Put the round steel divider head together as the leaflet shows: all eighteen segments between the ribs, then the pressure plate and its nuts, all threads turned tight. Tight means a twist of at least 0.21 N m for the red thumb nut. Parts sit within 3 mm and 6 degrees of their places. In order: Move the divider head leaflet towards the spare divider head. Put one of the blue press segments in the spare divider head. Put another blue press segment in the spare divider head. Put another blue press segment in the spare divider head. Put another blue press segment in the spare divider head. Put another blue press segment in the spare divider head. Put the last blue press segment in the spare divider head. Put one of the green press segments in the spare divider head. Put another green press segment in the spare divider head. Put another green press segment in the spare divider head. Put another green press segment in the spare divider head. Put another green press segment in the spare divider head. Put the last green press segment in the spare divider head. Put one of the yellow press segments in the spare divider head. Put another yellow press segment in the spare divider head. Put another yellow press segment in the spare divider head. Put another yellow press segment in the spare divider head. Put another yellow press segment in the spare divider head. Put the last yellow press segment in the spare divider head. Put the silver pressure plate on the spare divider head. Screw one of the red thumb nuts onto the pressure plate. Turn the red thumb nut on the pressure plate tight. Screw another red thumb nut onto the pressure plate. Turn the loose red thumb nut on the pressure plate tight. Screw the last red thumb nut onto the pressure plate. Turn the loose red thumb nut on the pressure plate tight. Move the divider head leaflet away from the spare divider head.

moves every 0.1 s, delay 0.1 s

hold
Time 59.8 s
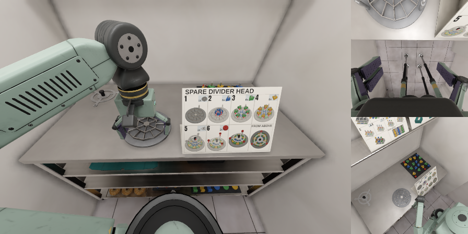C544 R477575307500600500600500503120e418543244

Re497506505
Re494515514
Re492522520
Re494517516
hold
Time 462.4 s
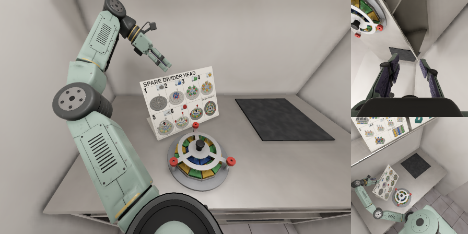C544 R488550389571570503484512598050e444548307

R501504509486488495500
R503505508486488495500e504501504
R504505508486488495500
R503505507488489495500
R504504505490491496500
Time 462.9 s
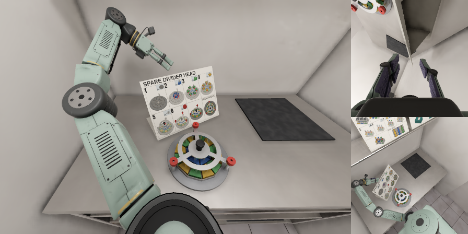C544 R489552394577563503465539585050e446550309

R504503503492494497500
R503502502495496498500
R502501501497498499500
hold
hold
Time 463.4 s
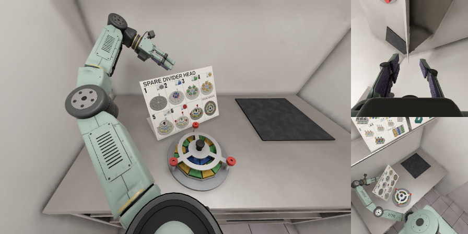C544 R490553395580560503459551575050e446552310

hold
R505504497
R511509495
R519514495
R523517496500500500480
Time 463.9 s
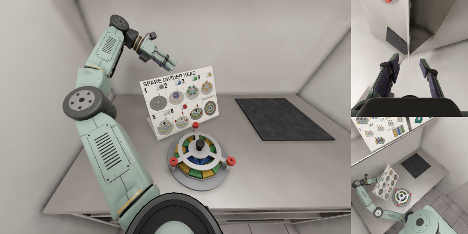C544 R494556394580560503459551575050e443553308

R526519498
R524519500500500500470
R522516501
R518513501
R512509500
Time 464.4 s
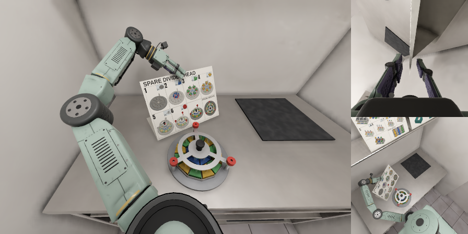C544 R505564394580560503459551575030e441557308

R507506500
hold
R501501500
R500500500500500499480
hold
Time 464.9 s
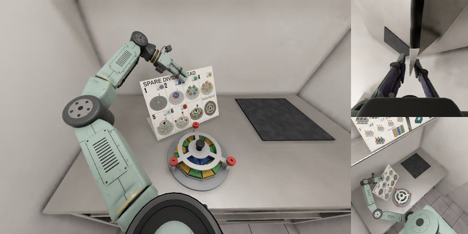C544 R509567394580560503459551575020e441559308

R500500500
hold
hold
hold
hold
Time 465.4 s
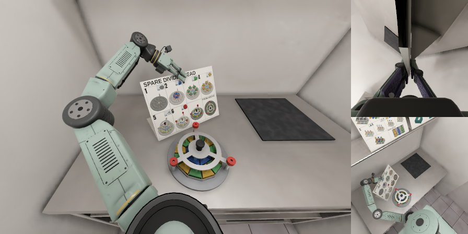C544 R509567394580559503459551575003e440559308

hold
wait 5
R499498500
hold
R500499499
R500500499500500500500
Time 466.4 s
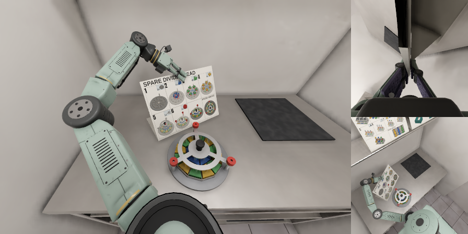C544 R509567394580559503459551576003e440559308

R500498500
R500492500
R501485499
R500474499
R500464500
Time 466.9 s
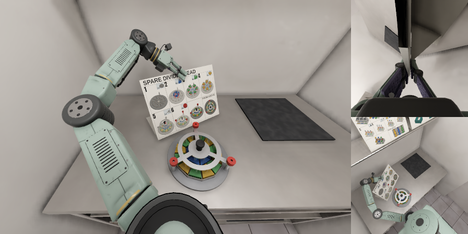C544 R509563393580560503459551576003e442556308

R500459500
R502458500e518476505
R507461500e520477506
R514464500500501500500e525480508
R525474501500502499500e525486510
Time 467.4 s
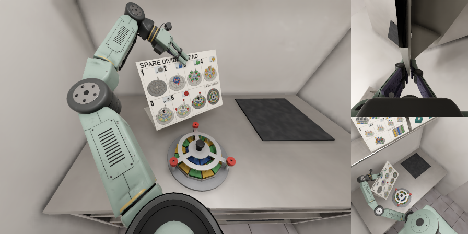C544 R510544394580560503459551576003e450546311

R534484502500502499500
R539494501500503499500
R540497500500503500500
R541499499500503500500
R541499497499503500500
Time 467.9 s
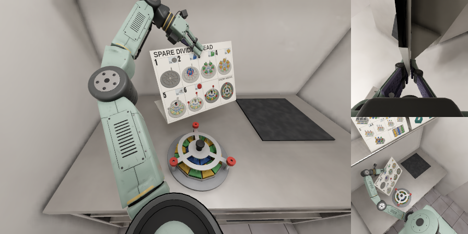C544 R529536394580560499463551578003e464542317

R540499496499503500500
R540499495500503500500
R540499493500503500500
R541499491500504499500
R540499490499504499500e519504508
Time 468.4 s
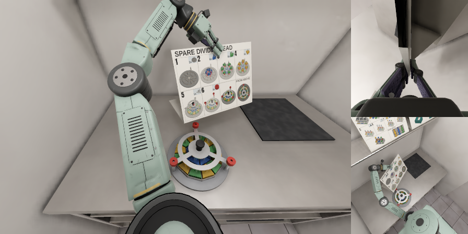C544 R549536392580560495467551580003e472541320

R539500489499503500500e519504508
R538500487500503500500
R538499485500504500500
R537498483499504500500
R536499482499504500500
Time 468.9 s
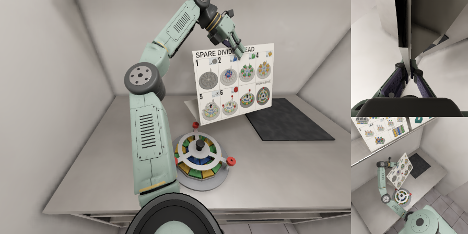C544 R570536386579560489473551582003e481542323

R535499480500504499500
R534499478500504499500e512505505
R532499476500504500500e513505505
R532500475499504500500
R531500473499504500500
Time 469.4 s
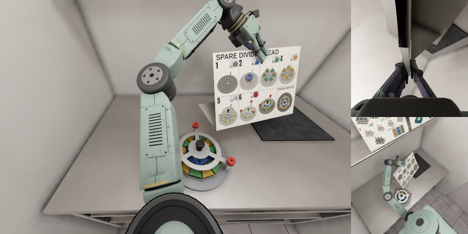C544 R589536375579560484479551584003e488543325

R530499472499504500500
R528499469500504500500
R526499470500503500500e509505503
R525499468500504500500
R524499467499504500500
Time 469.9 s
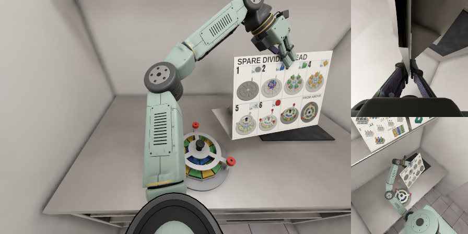C544 R606537359577560479484550585003e495544327

R522499465499504500500
R520499464499504500500
R519499464499504500500
R518499463500504500500e510506503
R517499462500504500500e511507503
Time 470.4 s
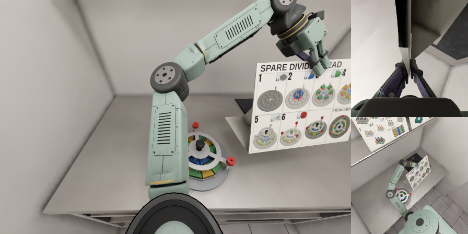C544 R616537342576560473490551585003e497543326

R516500462499503500500
R515500462499503500500
R513500461499504500500e509502501
R511508464499504500500e510511505
R509517470e505514506
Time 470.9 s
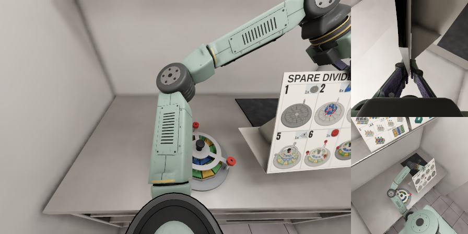C544 R625537322574560469495551586003e502544327

R506529479499502500500
R502535489
R500540496
R500537500
R499524500
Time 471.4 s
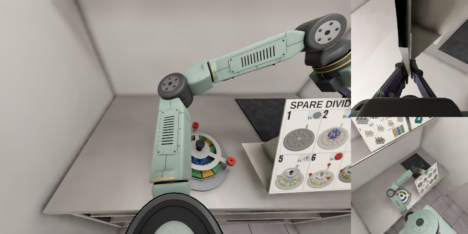C544 R628552312574559467497551586003e500553330

R499508500
hold
hold
R500511500
R500521500
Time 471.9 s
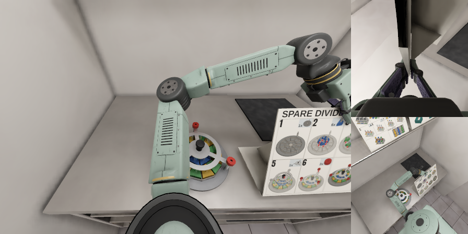C544 R628559312573560467497551586003e499557331

R500519500
R499509501
R499505500
R499504500
R500503500
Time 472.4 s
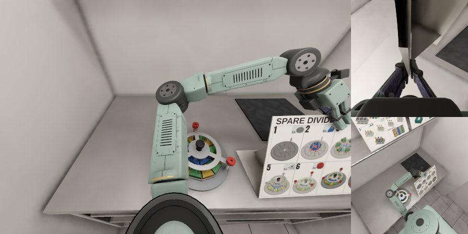C544 R628566312573560467497551586003e498560332

R500502500
hold
hold
hold
R500499500500500500514
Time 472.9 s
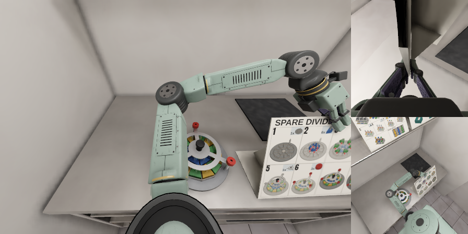C544 R628567312573560467497551586003e498560332

hold
hold
hold
hold
hold
R497498501500500500510
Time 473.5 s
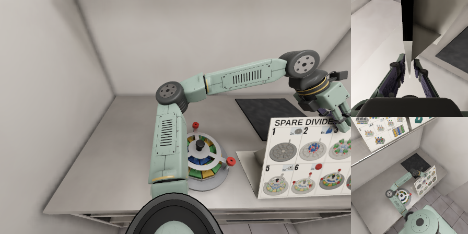C544 R628567312573560467497551586020e498560332

R493495503
R486489506
R479483510
R474479513
R472477513
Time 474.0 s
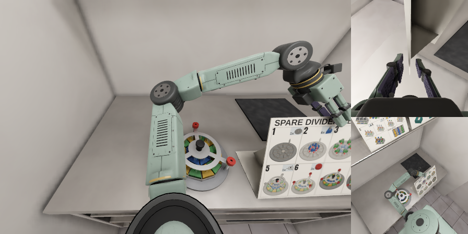C544 R619560316573559467497551586030e491559331

R477481510
R483486508
R490491505
hold
hold
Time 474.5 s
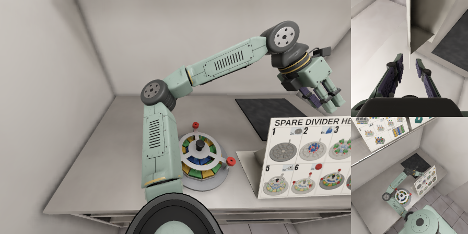C544 R612554320573559467497551586030e486558330

hold
hold
hold
R500501500
hold
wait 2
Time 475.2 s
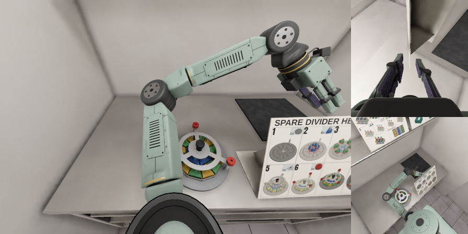C544 R612554320573560467497551586030e486558330

hold
hold
hold
hold
hold
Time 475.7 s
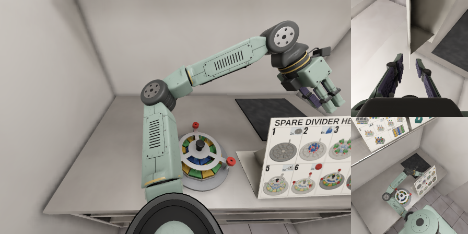C544 R612554320573560467497551586030e486558330

hold
hold
hold
hold
hold
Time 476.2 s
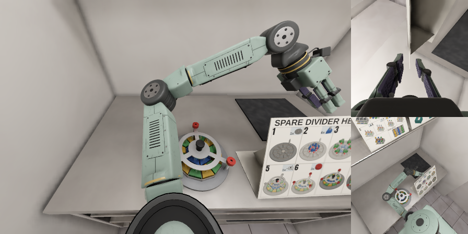C544 R612554320573560467497551586030e486558330

done
